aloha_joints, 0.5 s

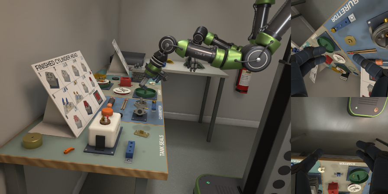R joints 10 -13 124 -37 -94 -118, 376 -338 176, 0 0 -100, -18 98 0, 73, tips 0 -46 146, 12 45 147, -12 45 147. L joints -7 17 82 0 -71 -112, 629 72 147, 7 -60 -79, 63 64 -44, 55, tips 0 37 135, 12 -35 135, -12 -36 136. Torso joints 796. Base. Camera 607 1033 426, 4 -94 -34, -99 -7 9
[-0.121, 0.300, 1.426, -0.004, -1.245, -1.956, 0.44, 0.000, 0.037, 0.135, 0.012, -0.035, 0.135, -0.012, -0.036, 0.136, 0.166, -0.231, 2.164, -0.650, -1.636, -2.064, 0.58, 0.000, -0.046, 0.146, 0.012, 0.045, 0.147, -0.012, 0.045, 0.147, 0.796, 0.000, 0.000, 0.000]

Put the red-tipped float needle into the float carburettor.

[-0.136, 0.275, 1.430, 0.045, -1.217, -1.922, 0.25, 0.000, 0.021, 0.125, 0.012, -0.022, 0.128, -0.012, -0.023, 0.128, 0.166, -0.231, 2.164, -0.650, -1.636, -2.064, 0.58, 0.000, -0.046, 0.146, 0.012, 0.045, 0.147, -0.012, 0.045, 0.147, 0.796, 0.000, 0.000, 0.000]
